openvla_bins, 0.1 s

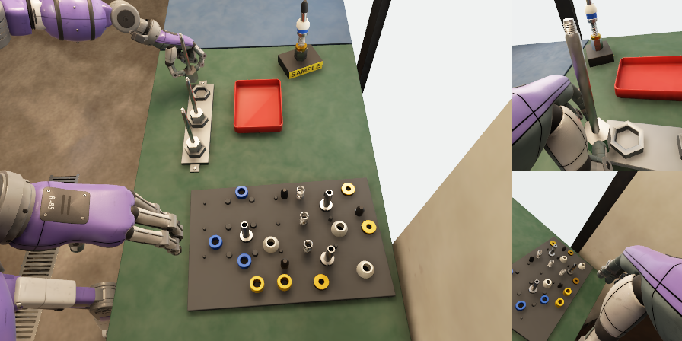R -160 80 453, 4 51 86, 98 -17 5, 96, tips 15 -12 123, 21 106 124, 4 106 125, -13 107 122. L -181 -270 1037, 23 74 63, -86 46 -23, 16, tips 17 -25 107, 18 -67 108, 7 -45 62, -10 -42 56. Base. Camera 806, -4 -51 -86

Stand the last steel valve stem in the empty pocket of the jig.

128 128 128 128 128 128 255 128 128 128 128 128 128 128 128 128 128 128 128 130 130 126 126 129 127 3 128 128 128 128 128 128 128 128 128 128 128 128 128 128 128
